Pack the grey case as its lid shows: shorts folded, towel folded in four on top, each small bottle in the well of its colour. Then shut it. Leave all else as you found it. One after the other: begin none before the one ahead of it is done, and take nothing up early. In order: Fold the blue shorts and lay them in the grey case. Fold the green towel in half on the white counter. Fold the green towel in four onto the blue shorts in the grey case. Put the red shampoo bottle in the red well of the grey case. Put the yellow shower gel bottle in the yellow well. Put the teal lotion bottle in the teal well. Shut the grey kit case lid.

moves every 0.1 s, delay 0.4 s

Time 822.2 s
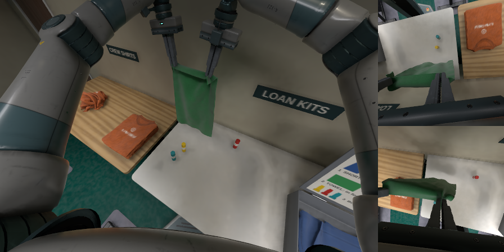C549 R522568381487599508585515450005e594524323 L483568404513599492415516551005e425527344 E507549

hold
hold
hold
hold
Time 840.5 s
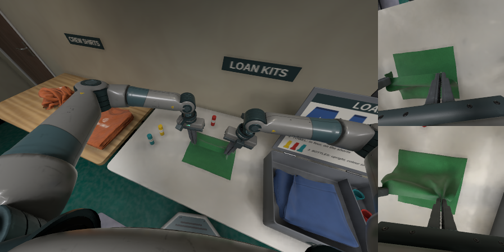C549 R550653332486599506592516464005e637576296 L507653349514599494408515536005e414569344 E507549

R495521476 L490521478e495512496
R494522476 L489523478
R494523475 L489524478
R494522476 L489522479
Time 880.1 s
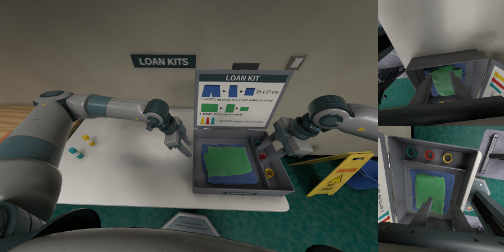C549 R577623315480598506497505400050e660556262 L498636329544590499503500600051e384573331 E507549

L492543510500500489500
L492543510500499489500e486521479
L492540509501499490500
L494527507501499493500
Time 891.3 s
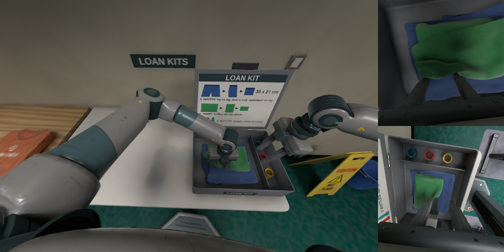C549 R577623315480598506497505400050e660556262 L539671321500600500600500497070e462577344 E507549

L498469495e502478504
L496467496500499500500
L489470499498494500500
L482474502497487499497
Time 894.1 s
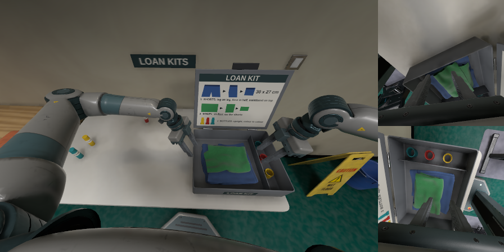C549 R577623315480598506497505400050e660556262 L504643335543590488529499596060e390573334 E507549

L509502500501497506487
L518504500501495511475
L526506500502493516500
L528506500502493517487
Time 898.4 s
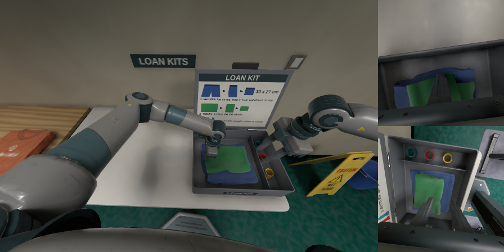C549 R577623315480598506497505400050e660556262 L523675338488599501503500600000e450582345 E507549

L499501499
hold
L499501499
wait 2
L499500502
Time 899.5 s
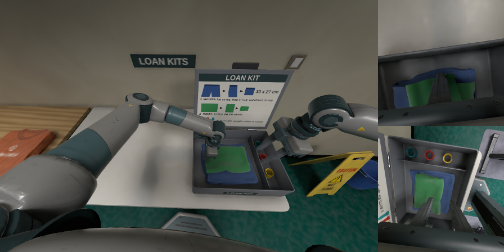C549 R577623315480598506497505400050e660556262 L523676338488599501503500600000e450582344 E507549

L499499508
L499499507
L499500505
L499500502
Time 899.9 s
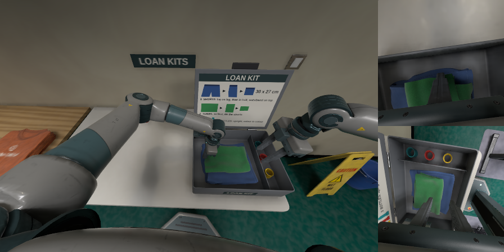C549 R577623315480598506497505400050e660556262 L523676340488599500503500600000e450582345 E507549

hold
hold
hold
L499500503
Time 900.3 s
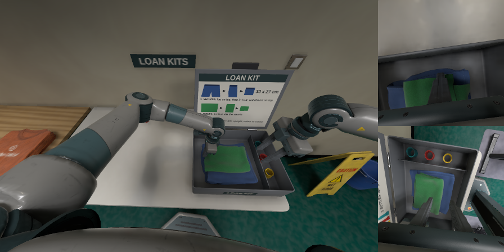C549 R577623315480598506497505400050e660556262 L523676342488599500503500600000e450582345 E507549

L499500506
L499500508
L499500508
L499500508
L499500507
L499500506
L499500503
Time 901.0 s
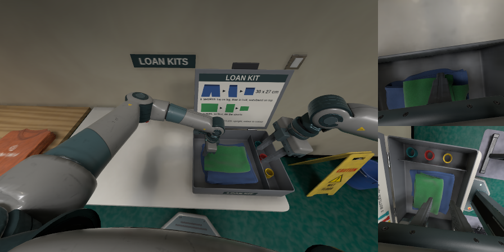C549 R577623315480598506497505400050e660556262 L523676344488599500503500600000e450581345 E507549

hold
hold
L498492500
L498484499
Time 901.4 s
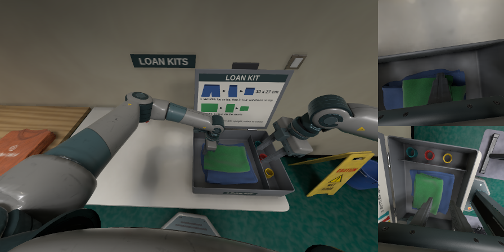C549 R577623315480598506497505400050e660556262 L523676347488599500503500600000e450581345 E507549

L498476500
L498474498500500499510
L496469497500500496508
L494465495500500492507
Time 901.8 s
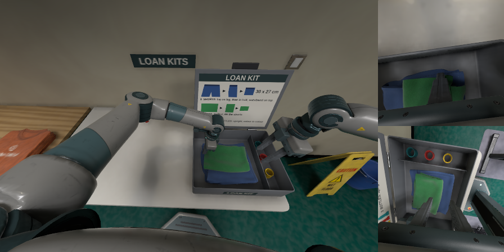C549 R577623315480598506497505400050e660556262 L523674347488599501503500600000e450580345 E507549

L493462493499500489500
L493461493499500488514
L493461493499500488500
L491462494499501488513e461483500
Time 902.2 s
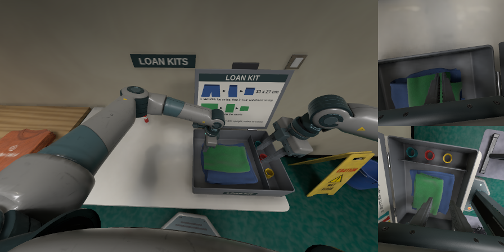C549 R577623315480598506497505400050e660556262 L522664346492600501503499600006e445574347 E507549

L481466496499503486500
L468473498498506485514
L458477499498508484500
L455478500498509483513
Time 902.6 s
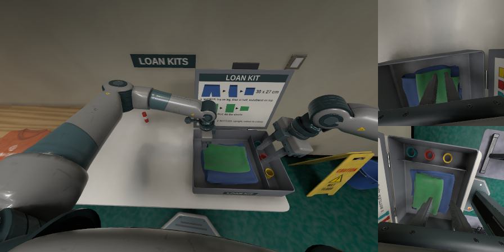C549 R577623315480598506497505400050e660556262 L520651344506600500503499600033e432569347 E507549

L455478500498510483500
L458480500498509484500
L471485499498507489500
L485492499
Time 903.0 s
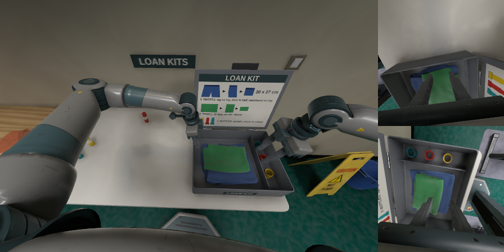C549 R577623314480598506497505400050e660556262 L508642344525597497511500599060e407567343 E507549

hold
L500500500500500500500
hold
hold
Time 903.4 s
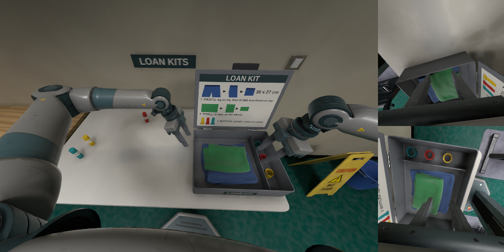C549 R577623315480598506497505400050e661556262 L498637345538592493520499598060e389568335 E507549

R504498496500498499500 L485500509501504503500
R510497494499497498500 L471500521502508505500
R515496492499496498500 L461500531503511507500
R516495491499496497500 L459500533504511507500e490487496
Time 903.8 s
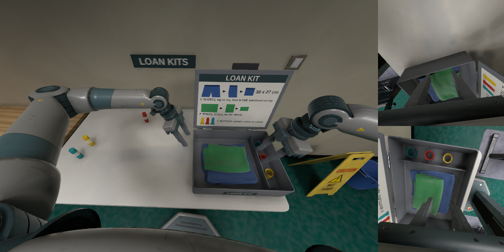C549 R577623315480598506497505400050e660556262 L498637345538592493520500598060e388568334 E507549

R516495491499496497500 L459500533504512508500
R516496491499496497500 L458500533504511508500
R516496491499496497500 L458500533504512508500
R517496492499496498500 L458500533504511508500
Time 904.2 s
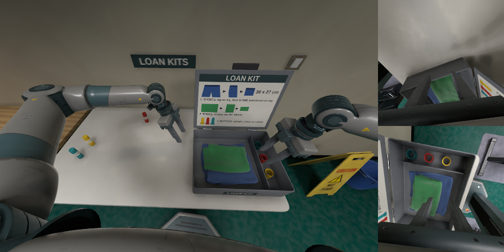C549 R582622313482598504501504400050e662556258 L487637353532595492531498595060e385565333 E507549

R516496492499496498500 L458500533504512508500
R517496492499496497500 L458500533504512508500
R516496491499496497500 L459500533504512508500
R516495491499496497500 L459500533504511508500
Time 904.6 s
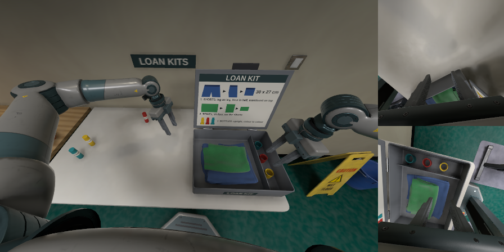C549 R587621310485599502506503400050e663555254 L473638365522597492544497590060e383562332 E507549

R516496491498496497500 L459500534504511509500e504493503
R517496491499496497500 L459501534504512508500e505492504
R519496491499495497500 L460505535505512508500
R521496491500494497500 L462510535507513507500
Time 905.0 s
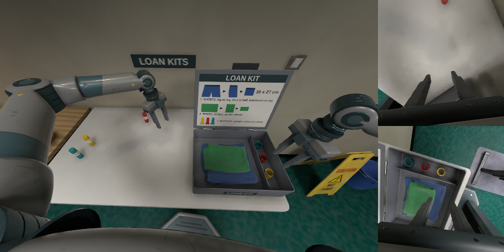C549 R592620308487599501510502401050e664554250 L461638375513599494555498584060e382560332 E507549

R522496491501494497500 L463513535507513506500
R522496490501494496500 L464515535508513506500
R522497490501494496500 L464516536507513505500
R522497490501493496500 L465516536508513506500
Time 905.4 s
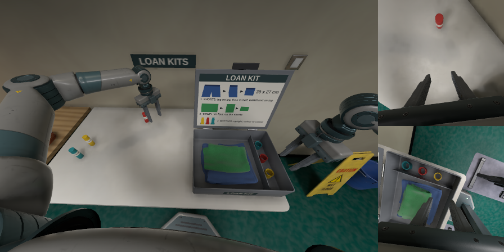C549 R600619304491600499517500401050e665553244 L445639389503600498568500574060e383558332 E507549

R523497491501493497500 L465515537507513505500
R523496491501493497500 L465514537508513506500
R523496491500493497500 L465514537508513506500
R522496491500494496500 L467514534507513505500
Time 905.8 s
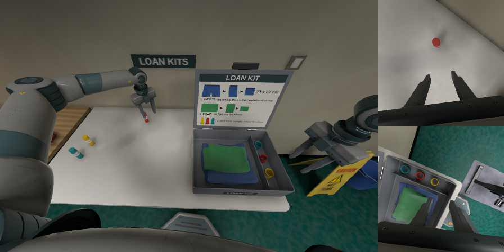C549 R607618302494600499523501403050e666553239 L435644400497600505577499564060e383559332 E507549

R515497493500496497500 L477510524505509504500
hold
hold
L499499499
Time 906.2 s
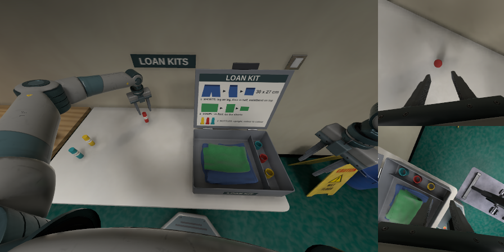C549 R615617299498600500532500405050e666552230 L422650415492599515587500549060e385563333 E507549

hold
hold
hold
hold
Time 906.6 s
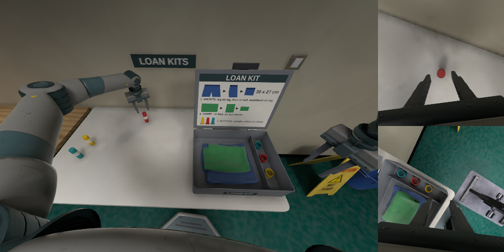C549 R618616298500600500533500406050e666552228 L419652418491598517589500545060e386564333 E507549

L500499498
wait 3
L499508501500500500497
L499517502500500500493
L499524503
L499525504501500500497
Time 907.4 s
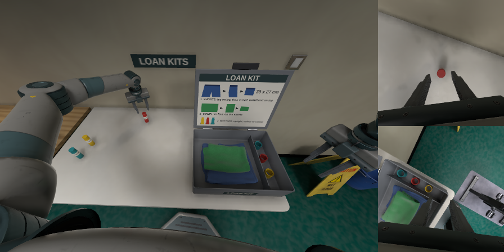C549 R618616298500600500533500406050e666552228 L419651418491598518589500545060e385563333 E507549

L499524504
L498523503
L499515502
L499508500
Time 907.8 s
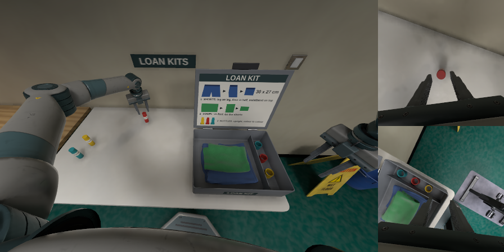C549 R618616298500600500533500406050e666552228 L419657419491598517589500545050e388567334 E507549

hold
hold
hold
L500499499500500500495
